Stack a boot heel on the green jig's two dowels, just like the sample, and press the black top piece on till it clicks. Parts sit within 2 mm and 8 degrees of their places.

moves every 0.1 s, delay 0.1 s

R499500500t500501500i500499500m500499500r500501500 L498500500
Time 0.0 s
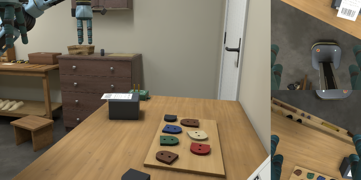C515 R421509404500600501483499599111t519434631i519566631m481566631r481434631e374484352 L448513502500600500517500402112t519566631i519434631m481434631r481566631e379491511

Rt500512500i500488500m500488500r500512500
hold
Rt500511500i500489500m500489500r500511500
Rt500511499i500490499m500490499r500510499
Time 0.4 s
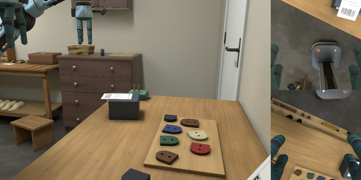C515 R421509404500600501483499599092t519446631i519554632m481554632r481446632e374484352 L448513502500600500517500402112t519566631i519434631m481434631r481566631e379491511

Rt500511500i500490500m500490500r500510500
Rt500511500i500489500m500489500r500511500
Rt500505500i500496500m500496500r500504500
Rt500504500i500496500m500496500r500504500
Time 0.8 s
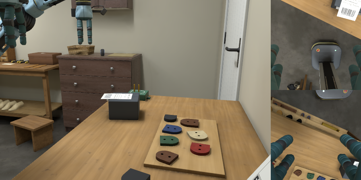C515 R421509404500600501483499599068t519459631i519544631m481544631r481456631e374484352 L448513502500600500517500402112t519566631i519434631m481434631r481566631e379491511

Ri500496500m500496500r500504500
Rt500504500i500493500m500493500r500507500
Rt500515498i500478497m500478497r500522497
Rt500506499i500492499m500492499r500508499
Rt500496500i500504500m500504500r500496500
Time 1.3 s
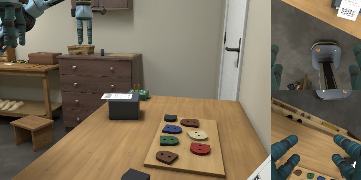C515 R421509404500600501483499599043t519470630i519529630m481529630r481471630e374484352 L448513502500600500517500402112t519566631i519434631m481434631r481566631e379491511

hold
hold
hold
hold
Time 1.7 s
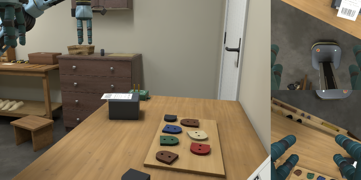C515 R421509404500600501483499599062t519461631i519539631m481539631r481461631e374484352 L448513502500600500517500402112t519566631i519434631m481434631r481566631e379491511

hold
hold
hold
R498500501
R497500501
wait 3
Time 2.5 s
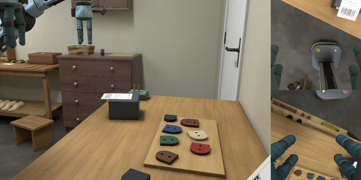C515 R421509404500600500483499599062t519461631i519539631m481539631r481461631e373484352 L448513502500600500517500402112t519566631i519434631m481434631r481566631e379491511

R499499500
B503500504
B512502515
L500500501 B524504530
B535506544
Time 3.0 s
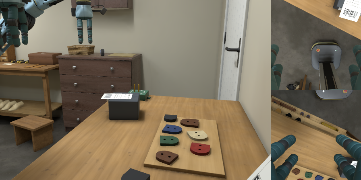C515 R426508409500600501479499598062t519461631i519539631m481539631r481461631e382484356 L449513508500600500522500402112t519566631i519434631m481434631r481566631e381491514

B544508555
B551509563
B554510567
B554511568
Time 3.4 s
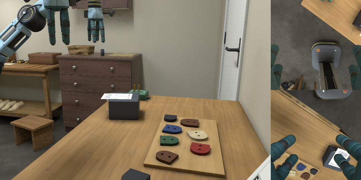C515 R451509436499600500462499592062t519461631i519539631m481539631r481461631e416484375 L456514538500600500539500408112t519566631i519434631m481434631r481566631e387491531

B551511565
B547509559
B539507549
B529505537
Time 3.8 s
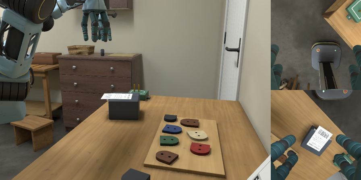C515 R468509467499600500446500584062t519461631i519539631m481539631r481461631e444484400 L455514568500600500554500416112t519566631i519434631m481434631r481566631e388491548

B517503522
hold
hold
hold
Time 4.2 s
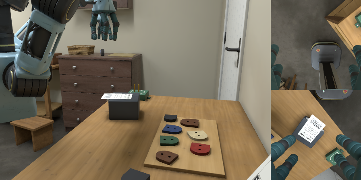C515 R470509473500600500443500582062t519461631i519539631m481539631r481461631e450484406 L454513573500600500557500418112t519566631i519434631m481434631r481566631e388491552

hold
hold
hold
hold
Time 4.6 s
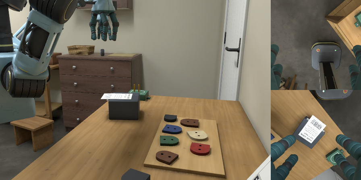C515 R471509473499600500443499582062t519461631i519539631m481539631r481461631e450484406 L454514574500600500557500418112t519566631i519434631m481434631r481566631e388491552

hold
hold
hold
hold
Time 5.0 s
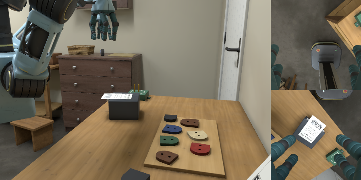C515 R471509473499600500443499582062t519461631i519539631m481539631r481461631e450484406 L454513573500600500557500418112t519566631i519434631m481434631r481566631e388491552

R499497500 L498497500e501498500
R498490500e500491501 L498490499e501492500
R498482500e500482501 L498482499e502484500
R498473499e500476502 L499473499e505480499
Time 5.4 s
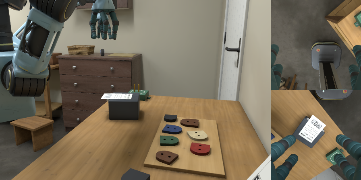C515 R471506473499600500443499582062t519461631i519539631m481539631r481461631e450481406 L454511573500600500557500418112t519566631i519434631m481434631r481566631e388489552

R499468499e500472503 L499469500e508478497
R499468500e500472503 L499468500e507477498
R499470500e500472502 L499470500e504476499
R499472500e500473501 L498472500e502474500
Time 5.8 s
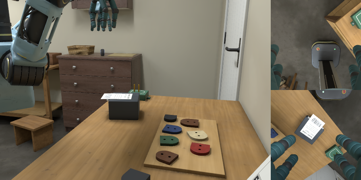C515 R471495473499600500443499582062t519461631i519539631m481539631r481461631e450472407 L454500573500600500557500418112t519566631i519434631m481434631r481566631e390480551

R499474500e501473501 L498474500e501474500
R498474500e501474501 L498474500e501474500
R498475500e501474500 L498476499e499474501
R499480500e502476498 L498480499e495472503
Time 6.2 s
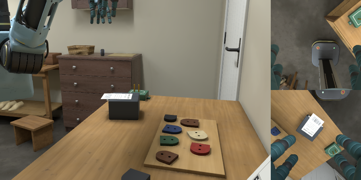C515 R471486473499600500443499582062t519461631i519539631m481539631r481461631e450463406 L454491573500600500557500418112t519566631i519434631m481434631r481566631e390471551

R499488499e502484498 L498488500e496480503
hold
hold
hold
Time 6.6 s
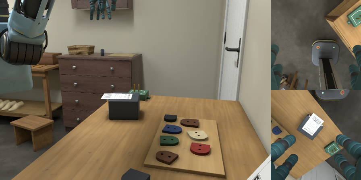C515 R471484473499600500443499582062t519461631i519539631m481539631r481461631e450459406 L454488573500600500557500418112t519566631i519434631m481434631r481566631e388466552

L499499499
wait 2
R499498500
R503497497501502499500
R509495490503505499500
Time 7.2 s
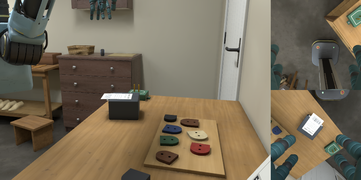C515 R471483473499600500443499582062t519461631i519539631m481539631r481461631e450459406 L454488573500600500557500418112t519566631i519434631m481434631r481566631e388466552

R518493481505510498500e497504485
R528490470508515498500e494507478
R537489458511519498500e492510471
R544490446513523498500e492516464
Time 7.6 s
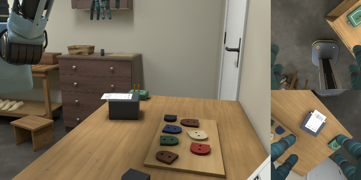C515 R478481466502600507454494589062t519461631i519539631m481539631r481461631e448461399 L454488573500600500557500418112t519566631i519434631m481434631r481566631e388466552

R549493434515526498500e491522459
R552501423517529500500e492529457
R553512415518531502500e493536456
R552527412518531505500e497543457
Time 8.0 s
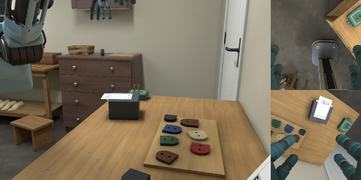C515 R495480444507597525482477596062t519461631i519539631m481539631r481461631e446471384 L454488573500600500557500418112t519566631i519434631m481434631r481566631e389466552

R551543414518530507500e502549461
R548561422517527511500e506556467
R546577436515524513500e512560475
R542590456512519516500e518562485 L498500501
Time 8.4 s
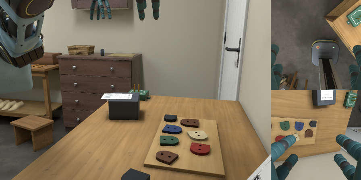C515 R513495416509589544518455588062t519461631i519539631m481539631r481461631e447489371 L454488573500600500557500418112t519566631i519434631m481434631r481566631e389466552

R539597480509514517500e525560496
R535599504505509517500e532555507
R531595524500504516500e537548517
R526587540495500514500e540541527
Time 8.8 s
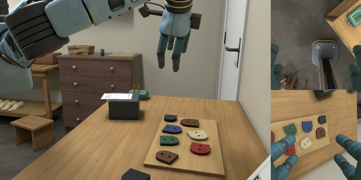C515 R527527409499584554541451577062t519461631i519539631m481539631r481461631e457508372 L454488573500600500557500418112t519566631i519434631m481434631r481566631e388466552

R522575551491496510500e541531534 Le501501500
R519561555487494506500e539519539 Le503502500
R518545556484492502500e538508542
R518530552481491498500e534497545 Le502502500
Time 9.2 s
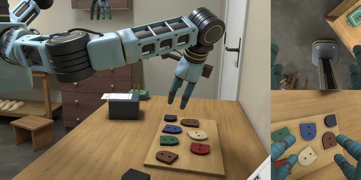C515 R534553425486588545542464583062t519461631i519539631m481539631r481461631e470517384 L454488573500600500557500418112t519566631i519434631m481434631r481566631e388466552

R517517544480492495500e529490543 Le502502500
R518506535480493492500e523485540
R517498526480494491500e519481537
R517492519482495490500e514480532
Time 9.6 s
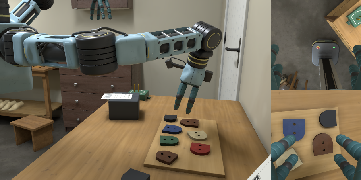C515 R541559439487597522533483593062t519461631i519539631m481539631r481461631e479513397 L454488573500600500557500418112t519566631i519434631m481434631r481566631e388466552

R515488513484496490500e509481526
R513487508487498491500e505483520
R509488505490499492500e505488515
R506491503494499495500e502492510
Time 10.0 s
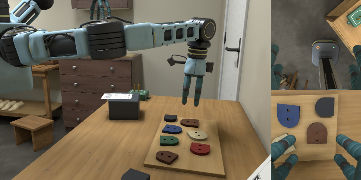C515 R547556443496600504527497596062t519461631i519539631m481539631r481461631e481507405 L454488573500600500557500418112t519566631i519434631m481434631r481566631e388466552

R502495501497499497500
hold
hold
R498503501
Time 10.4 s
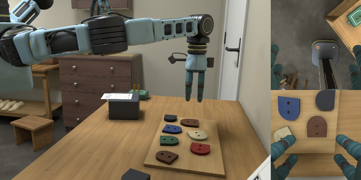C515 R548554444500600500527500596062t519461631i519539631m481539631r481461631e481506405 L454488573500600500557500418112t519566631i519434631m481434631r481566631e388465552

R497508503
R496518503
R496527502
R497531501
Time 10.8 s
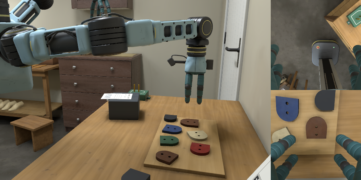C515 R548558444500600500527500596062t519461631i519539631m481539631r481461631e481507405 L454488573500600500557500418112t519566631i519434631m481434631r481566631e388465552

R498531501
R498523501
R498515501
R498507500
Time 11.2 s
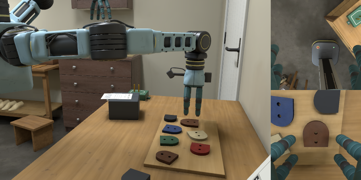C515 R547568445500600500527500596062t519461631i519539631m481539631r481461631e482510405 L454488573500600500557500418112t519566631i519434631m481434631r481566631e388465552

hold
hold
hold
hold
hold
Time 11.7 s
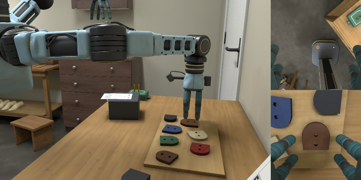C515 R547570445500600500527500596062t519461631i519539631m481539631r481461631e482511404 L454488573500600500557500418112t519566631i519434631m481434631r481566631e388465552

hold
R498498501
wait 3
R499503500
R498508500
R498513499
R498516499
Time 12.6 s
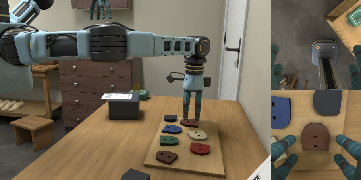C515 R547572445500600500527500596062t519461631i519539631m481539631r481461631e482511404 L454488573500600500557500418112t519566631i519434631m481434631r481566631e388465552

R498517500
R499515500
R498512500
R499508500
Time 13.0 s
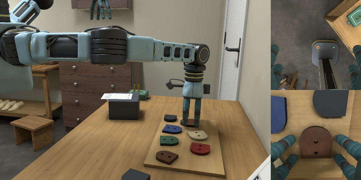C515 R547578445500600500527500596062t519461631i519539631m481539631r481461631e482513405 L454488573500600500557500418112t519566631i519434631m481434631r481566631e388465552

hold
R498502500
hold
hold
hold
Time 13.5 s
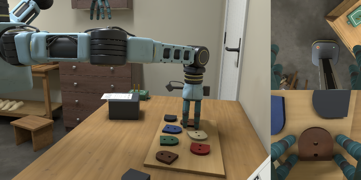C515 R547578445500600500527500596062t519461631i519539631m481539631r481461631e482514405 L454488573500600500557500418112t519566631i519434631m481434631r481566631e388466552

Rt500505500i500495500m500495500r500505500
hold
R499502500t500505500
Rt500505500i500495500m500495500r500505500
Rt500505500i500495500m500495500r500505500
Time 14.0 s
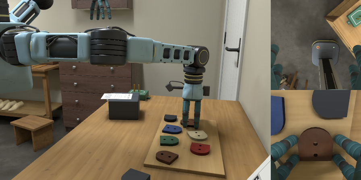C515 R547578445500600500527500596055t519465631i519536631m481536631r481464631e482514405 L454488573500600500557500418112t519566631i519434631m481434631r481566631e388466552

Rt500505500i500495500m500495500r500505500
Rt500501500i500495500m500499500r500505500
Rt500501500i500498500m500498500r500502500
Rt500503499i500494499m500494499r500505499
hold
hold
Rt500503500i500495500r500505500
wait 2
R499497499
R498491499
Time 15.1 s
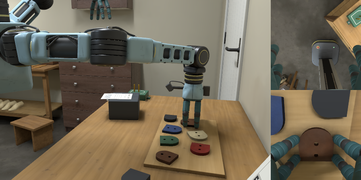C515 R547578445500600500527500596050t519467631i519534631m481535631r481465631e482514405 L454488573500600500557500418112t519566631i519434631m481434631r481566631e388466552

R498481501500495500500
R496469504500488500500
R492459512500476500500
R487455521500466500500
